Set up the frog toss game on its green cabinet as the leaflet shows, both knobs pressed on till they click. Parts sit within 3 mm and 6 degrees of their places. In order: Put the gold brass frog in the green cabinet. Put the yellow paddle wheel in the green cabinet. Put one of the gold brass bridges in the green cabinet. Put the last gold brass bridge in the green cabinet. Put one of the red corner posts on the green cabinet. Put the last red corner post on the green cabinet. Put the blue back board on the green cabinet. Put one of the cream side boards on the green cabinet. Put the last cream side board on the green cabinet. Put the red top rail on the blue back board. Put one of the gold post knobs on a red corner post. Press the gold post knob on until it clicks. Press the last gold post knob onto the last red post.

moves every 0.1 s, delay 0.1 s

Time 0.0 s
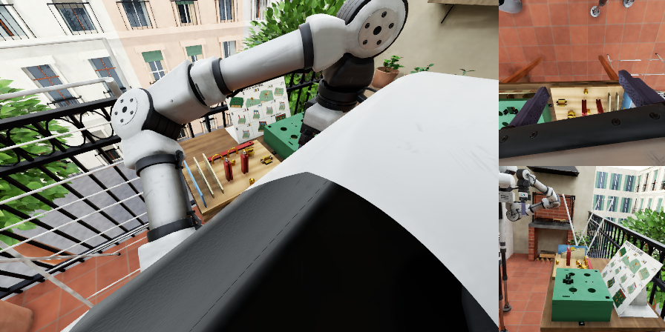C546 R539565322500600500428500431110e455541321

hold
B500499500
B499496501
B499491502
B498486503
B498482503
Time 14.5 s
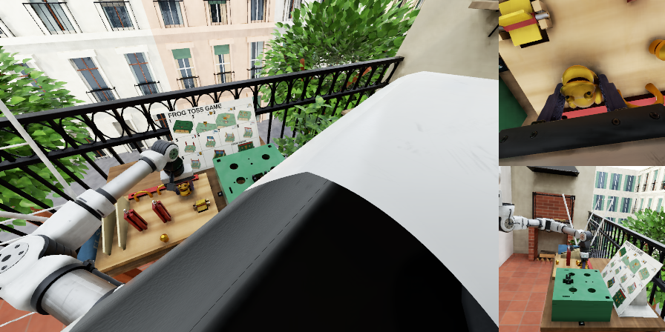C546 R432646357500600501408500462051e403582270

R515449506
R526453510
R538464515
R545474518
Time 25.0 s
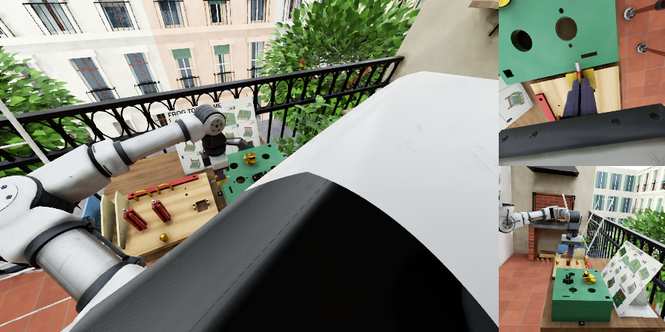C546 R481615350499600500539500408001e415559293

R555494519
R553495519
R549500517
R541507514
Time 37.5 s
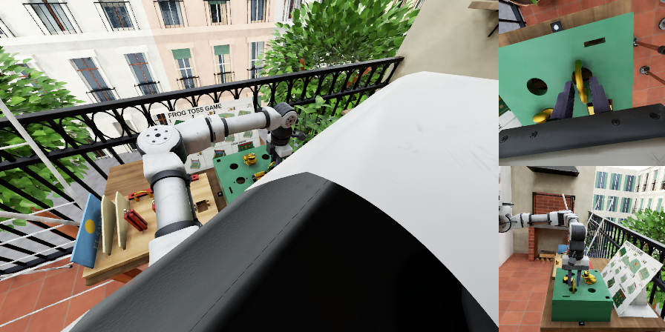C546 R529626373499600501538502408026e452563326

hold
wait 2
R500488500
R498476499
R493464499
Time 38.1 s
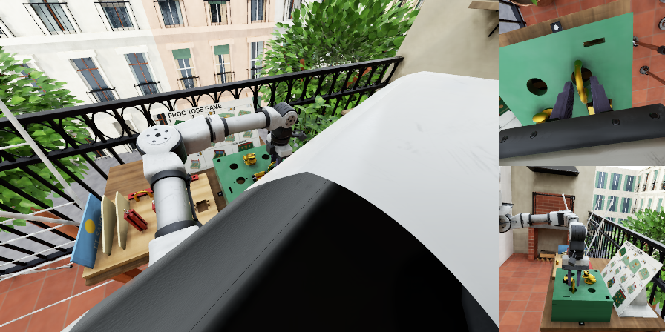C546 R529623373499600501538501408026e452561326

R484462497
R469472495
R456486492
R447499491
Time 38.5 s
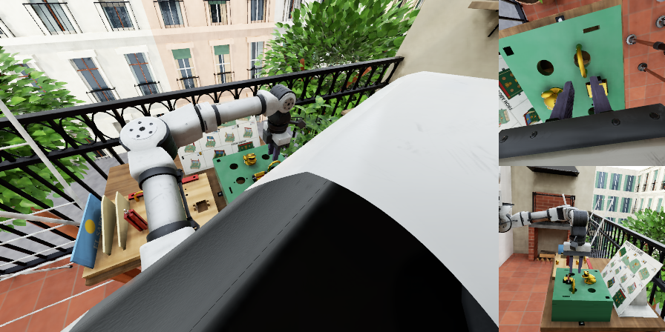C546 R520611372499600501539502408026e443555320

R444504491
R443507491
R444508491
R444508490
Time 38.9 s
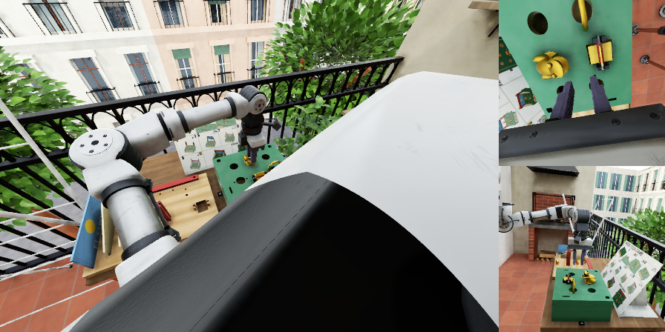C546 R498612368499600501538501408026e427557307

R444508490
R443508490
R444508491
R444508491
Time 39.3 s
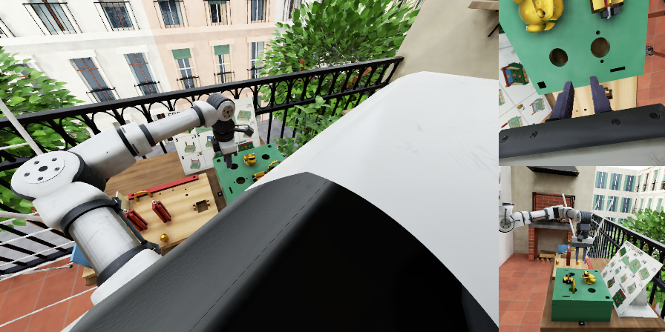C546 R475615364499600501538501408026e415559293

R444508490
R443508490
R443508490
R443508491
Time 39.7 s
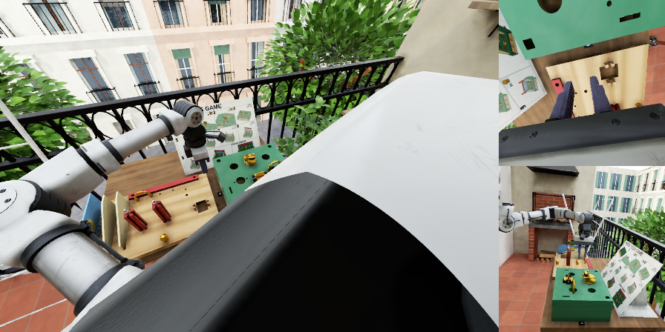C546 R453619360499600501538501408026e407562279

R443508491499500501500
R444508491
R444508490
R444508490500500500500e493509478
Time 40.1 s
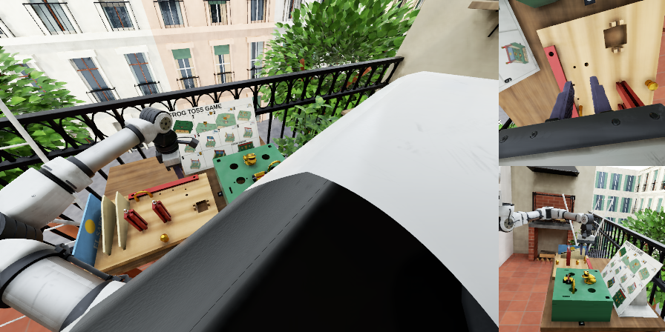C546 R430622356498600500538500408026e403564268

R443508490e494510480
R444508491
R444508491
R447509491
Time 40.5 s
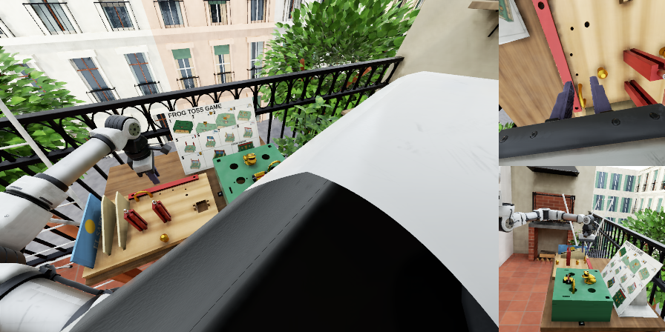C546 R407625352499600500538500408026e401568261

R452511491
R468515494
R483518497
R494513500
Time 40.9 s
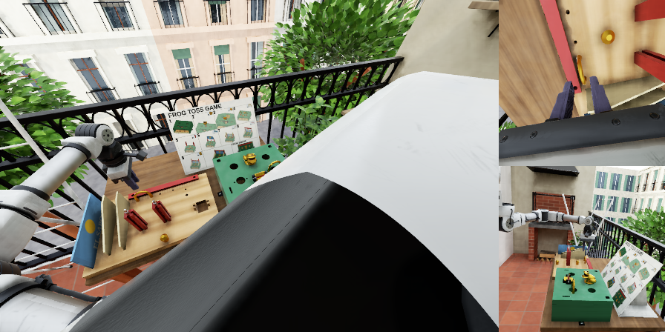C546 R391630349499600500538500408026e401571259

R498506500
hold
hold
hold
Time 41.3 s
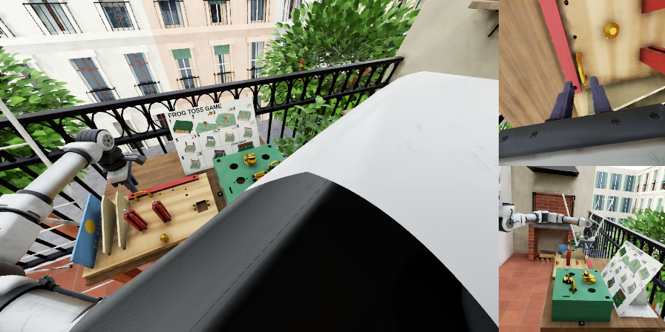C546 R389632349498600500538500408026e401572259

R501507500
R501515500
R501523500
R501525501
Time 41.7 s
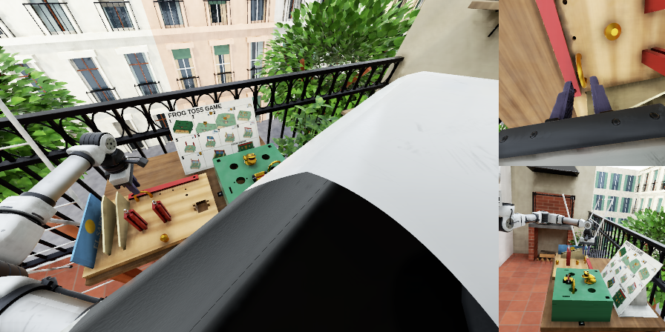C546 R390637349498600500538500408026e401574259

R501523501
R500517500
R500509500500500500500
hold
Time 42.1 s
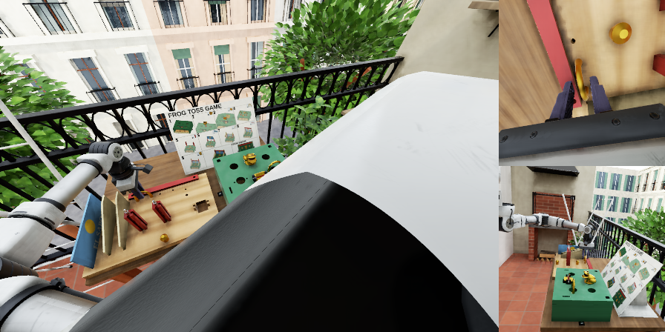C546 R390645349498600500538500408026e401578259

hold
R500500500500500500474
hold
hold
hold
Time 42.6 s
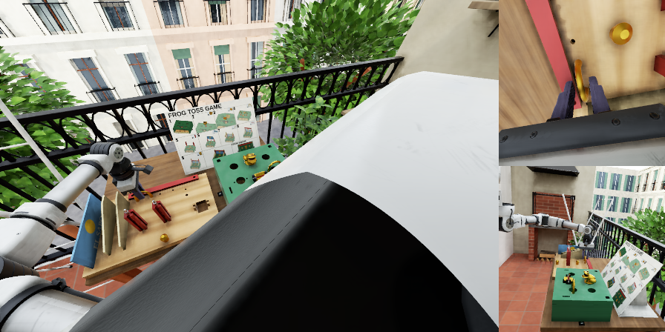C546 R390645349499600500538500408010e401578259

hold
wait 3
R500489500
R501478500
R508467501
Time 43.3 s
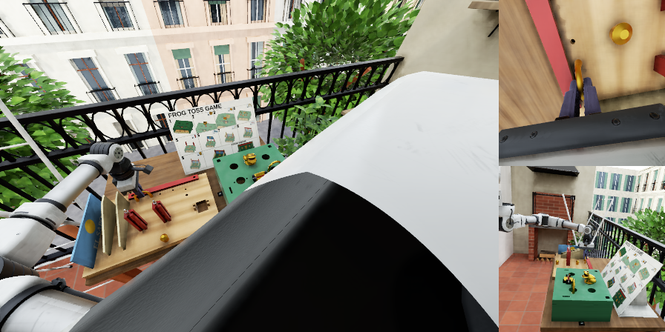C546 R390642349499600500538500408008e401576259

R518464502
R534470503
R547478504
R554486505
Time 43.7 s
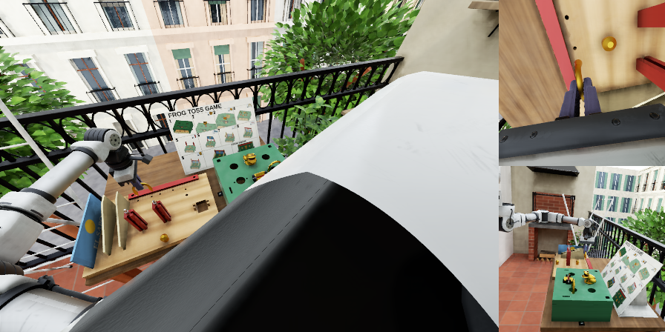C546 R400630350498600500538500408008e401569259

R556487506
R557488505e503496514
R556488505
R555488505
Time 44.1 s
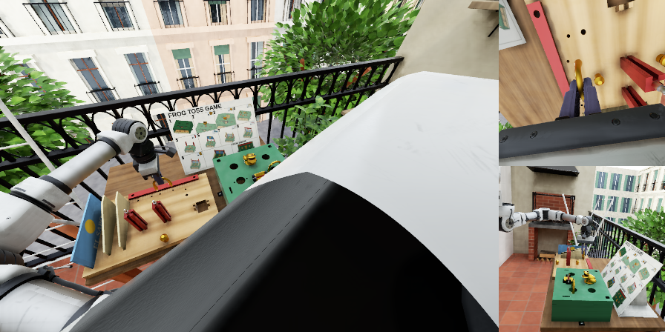C546 R422625352498600500538500408008e402567265

R555488505
R556488504
R557488505
R556488505
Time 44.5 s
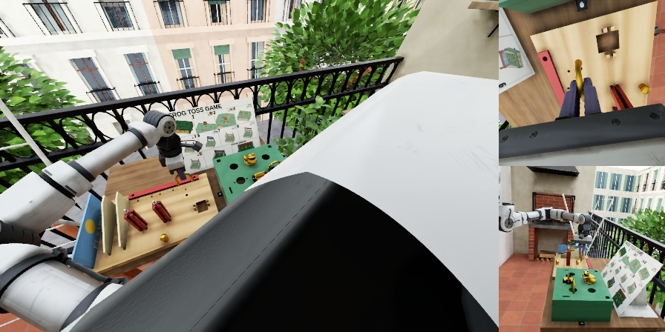C546 R444621354498600500538500408008e405563274

R556488505
R556488505
R556488505
R555488505
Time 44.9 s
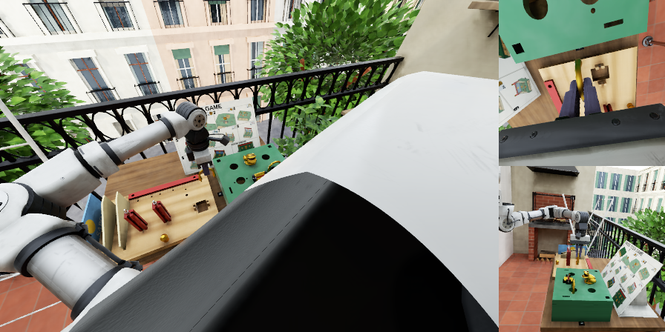C546 R467616356498600500538500408008e412559287

R554489504
R549495504
R541503504
R527514502
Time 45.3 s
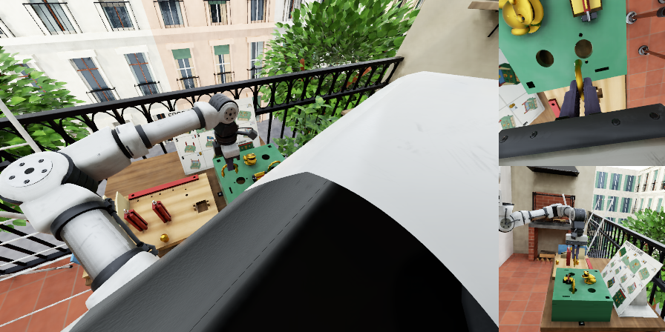C546 R488613358498600500538500408008e421556300

R514519501501500499500
R504515500
hold
hold
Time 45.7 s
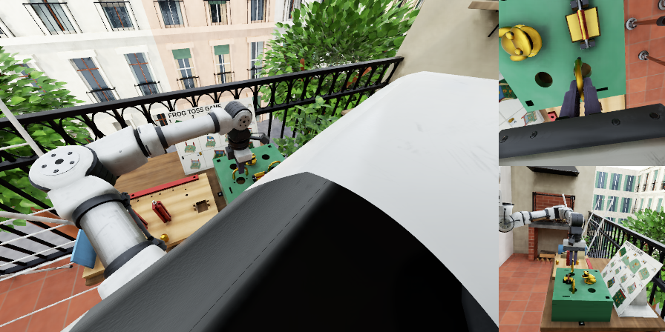C546 R493619358499600500538501408008e422559302

hold
R499505499
R499509499500500501500
R499512499
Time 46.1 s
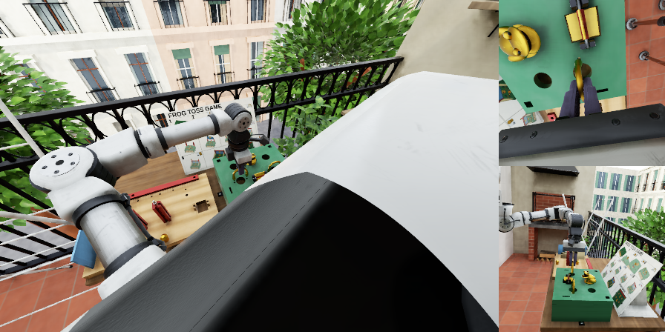C546 R493620358499600501538501408008e422559302

R500511500
R500512500
R500512500
R500508499
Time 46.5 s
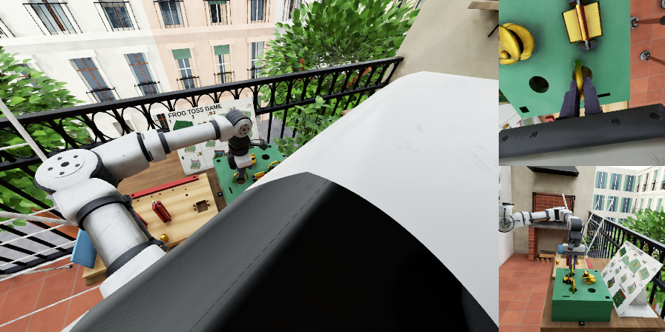C546 R493625358498600501538501408008e422561303

hold
R500503499
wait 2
R500503500499500500518
hold
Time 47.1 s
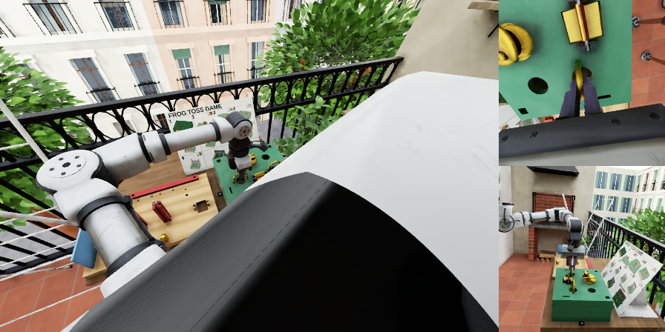C546 R493625358498600501538502408008e422561303

hold
hold
hold
hold
hold
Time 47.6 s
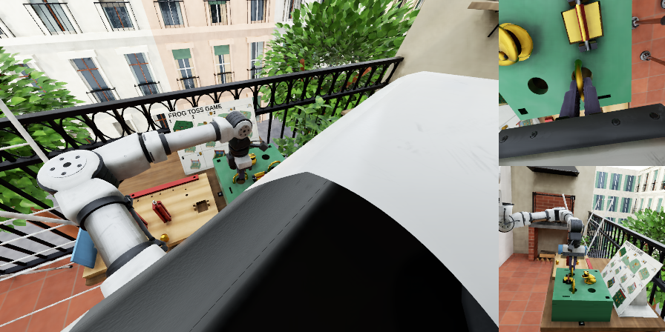C546 R493625358498600500538501408012e422562303

hold
hold
hold
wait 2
R500490500
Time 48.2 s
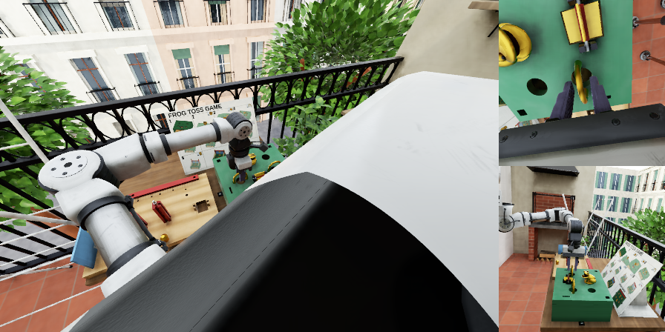C546 R493626358498600500538501408026e422562303

R499480499
R493473497
R485475493500500500503
R471482487
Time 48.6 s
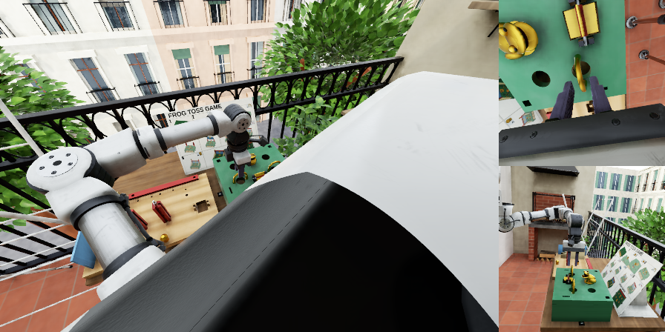C546 R490617357498600500538501408026e420557300

R460490482500500500506e475501464
R453494480
R451495479500500500509
R451494478
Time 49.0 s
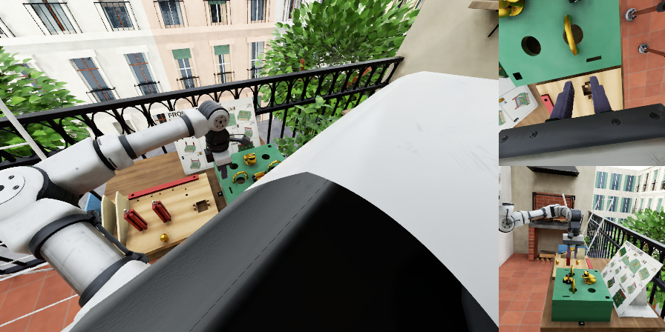C546 R473613349498600501538501408026e410557284

R451495477500500500512
R450495478
R450495478
R451494478
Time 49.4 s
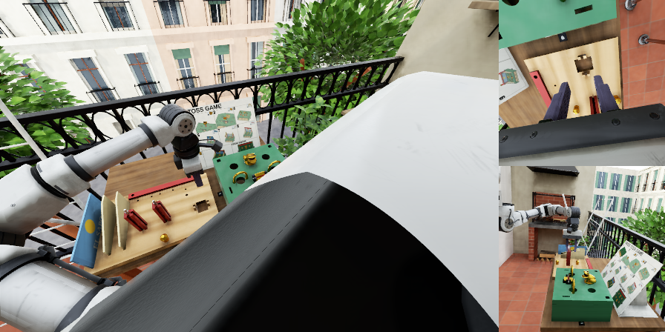C546 R453611340499600501538501408038e403559264

R451494478499500500505
R450495478
R451496478
R456497480
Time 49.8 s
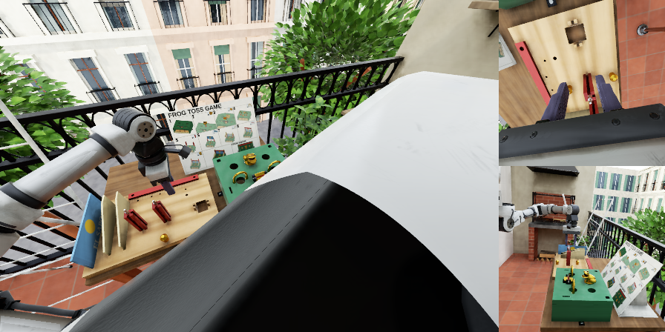C546 R433609331499600500538500408043e401560247

R462500482500500501500
R474508488
R486514494500500501503
R495511499
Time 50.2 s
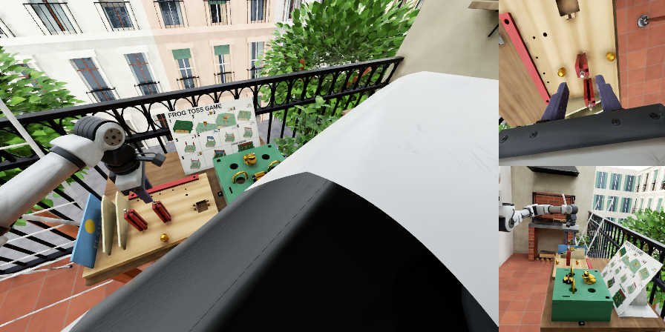C546 R422611326499600500538501408043e401563238

R499505500
R500501500500500500500
hold
hold
hold
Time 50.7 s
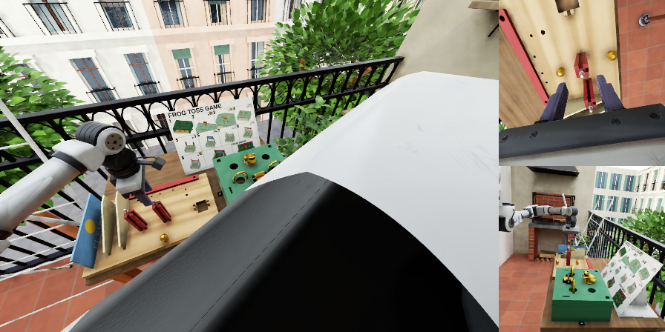C546 R422613326499600500538501408046e401563238

hold
R502508500
R503517500
R502527501500501499500
R501532501
R501533500
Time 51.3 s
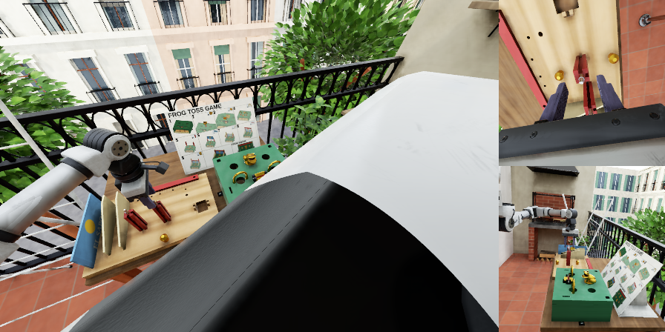C546 R422620326499600500537500407046e400568238

R501530500e499518501
R500523500
R500518500
R500510500
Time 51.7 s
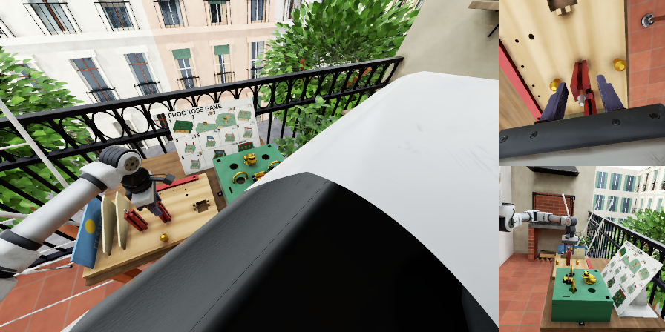C546 R422632326499600500537500407046e400574238

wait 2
R500499500500500500460
R500499500500500500460
R500500500500500500460
hold
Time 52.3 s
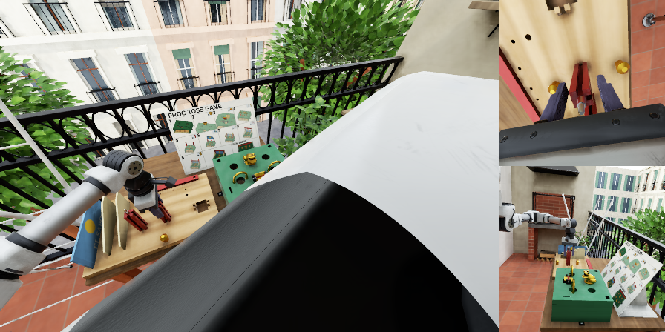C546 R422633326499600500537500407046e400574238

hold
R500500500500500500467
hold
hold
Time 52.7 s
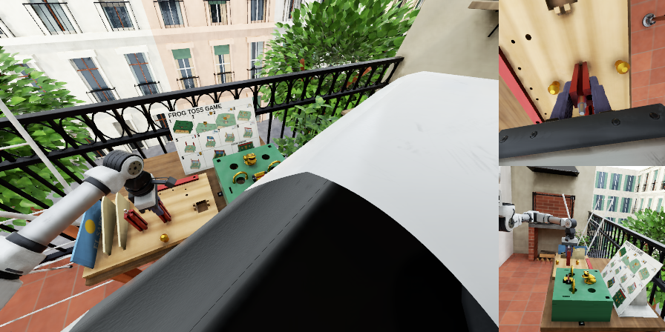C546 R422633326499600500537500407026e400574238

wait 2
R500489500
R500477500
R502464502500501500500
R506457506499503500500
R516455514499507500500
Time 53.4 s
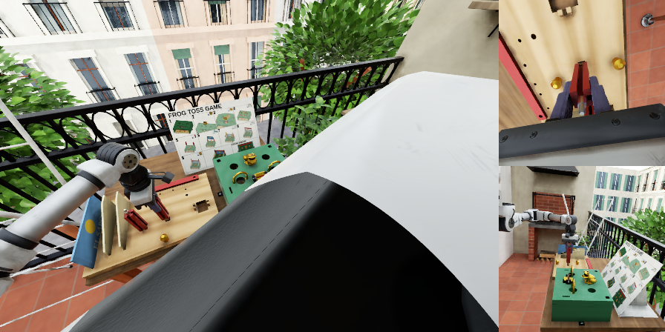C546 R423623326499600500536500407026e400568239

R526459521500511500500
R535469528500515500500
R540478533500517500500
R543484535500518500500
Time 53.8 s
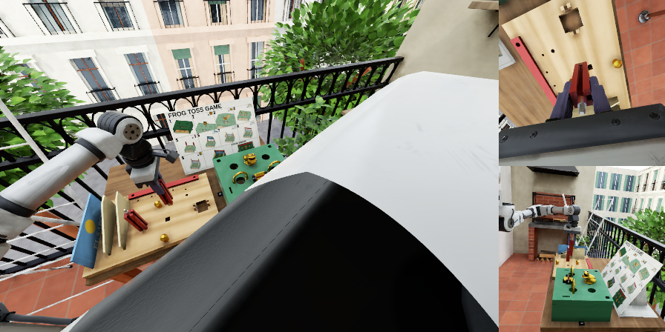C546 R434608335499600499521500402026e401560254

R544486535500519500500
R544487535500519500500
R544487536500519500500
R544487536500519500500
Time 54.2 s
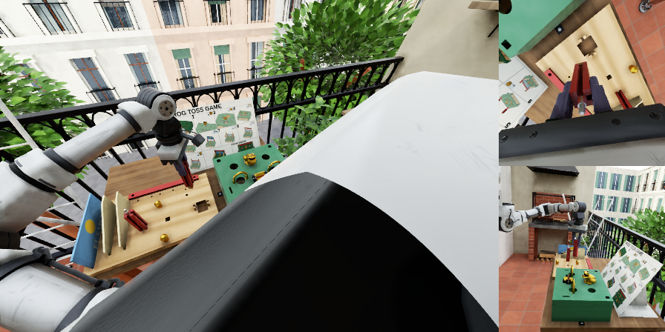C546 R452602350499600499495499400026e407556275

R544486535500519500500
R544486535500518499500
R544486535500518499500
R543487535501519500500
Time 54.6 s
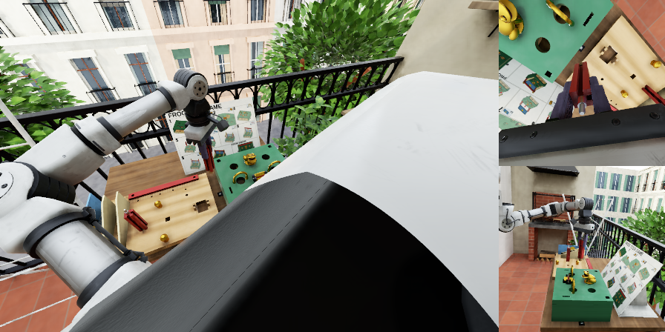C546 R470597364499600499469499405026e418554295

R543487535501519500500
R544487535501519500500
R544486536500519500500
R544486536500519500500
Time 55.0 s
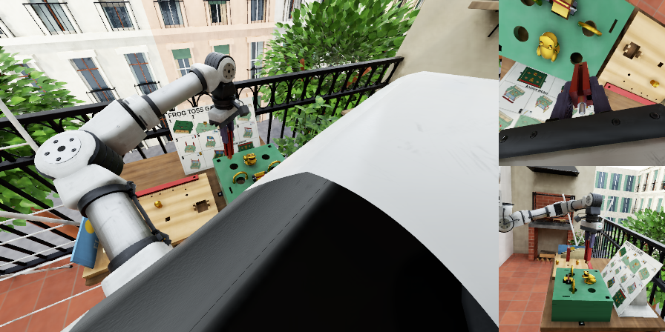C546 R487591378499600499445499417026e434551312

R544487535500518500500
R544487535501518500500
R543487536501519500500
R544490536501519500500
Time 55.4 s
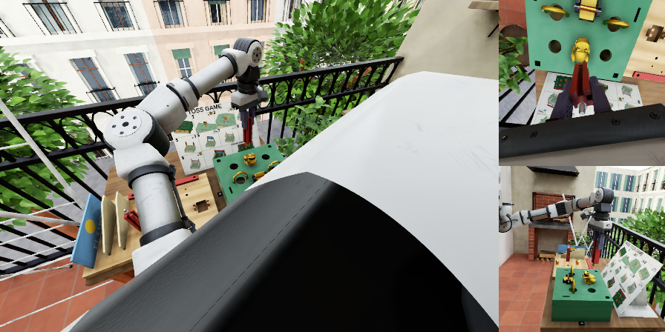C546 R505585393499600499425499434026e455550324

R543496535500519500500
R541510533500517500500
R535525529501515500500
R525541521501511500500
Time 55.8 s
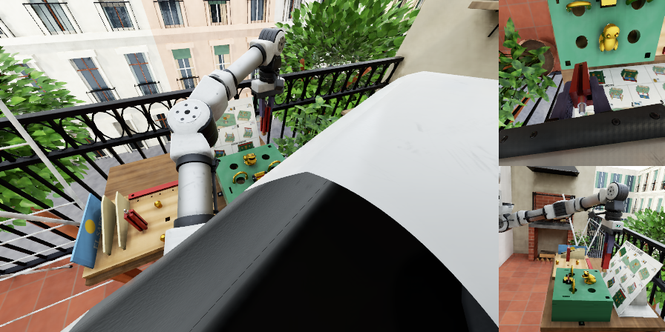C546 R522586406499600499411499454026e480552332

R513547513501506500500
R505544506
R501532502501501500500
R500517500
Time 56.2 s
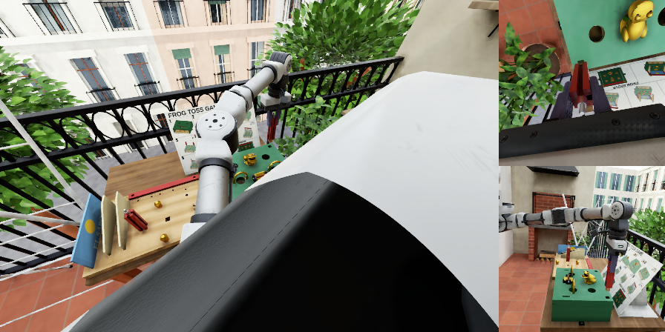C546 R527603411499600500408499462026e482560334

R500506499500500500500
hold
hold
hold
R500503502
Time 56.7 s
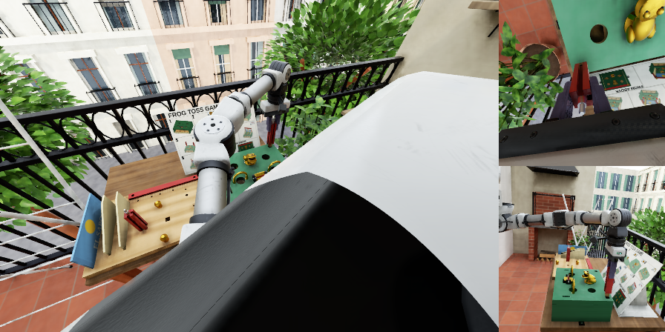C546 R527606411499600500407499462026e481561334

R500507504
R500511504
R500512502
R500514500
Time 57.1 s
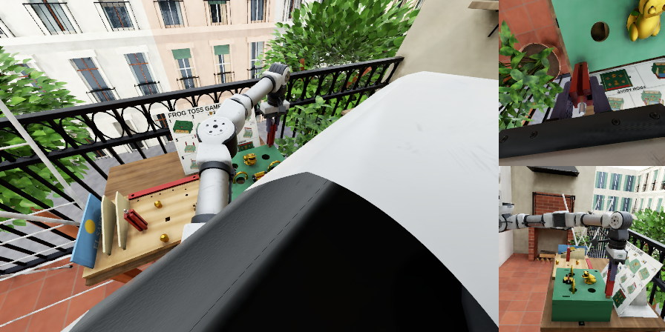C546 R527609412499600500408499462026e482563335

R500514500
R500509500
hold
hold
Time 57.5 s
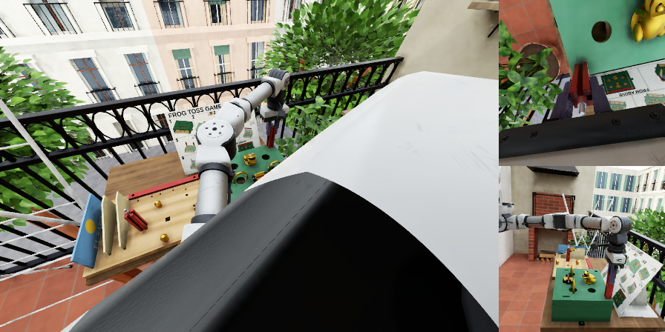C546 R527612412499600500408499462026e481564335

R500504500500499500520
hold
hold
hold
hold
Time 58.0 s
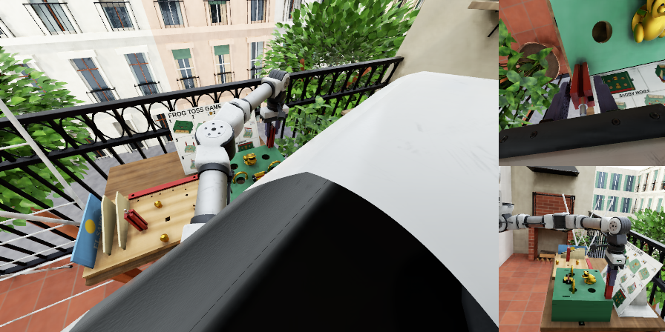C546 R527613412499600500408499461046e481565335

hold
hold
hold
R500489500
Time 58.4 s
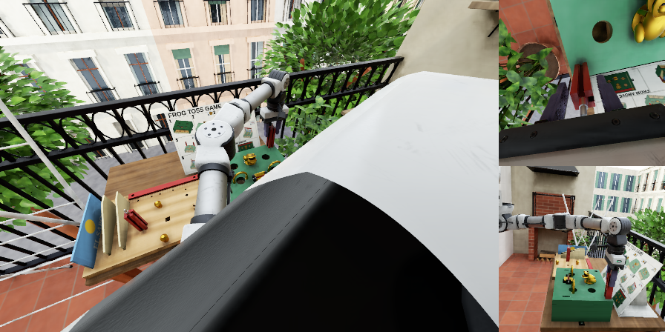C546 R527613412499600500408499461046e481565335

R500476500
R500462500
R499457499
R492460494500498500500
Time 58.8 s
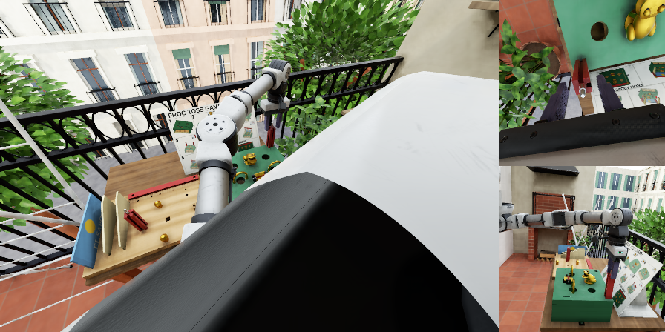C546 R527600412499600500408499461046e484558334

R483468487500494500500
R469483478500489500500
R460496471500486500500
R454504466500484500500
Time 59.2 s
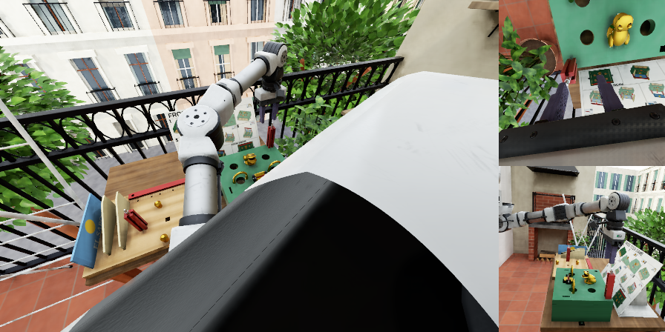C546 R517592404499600501414499450046e468554330

R453505465499483500500e437505478
R454506465499483499500
R454507465499483499500
R453507465500483500500
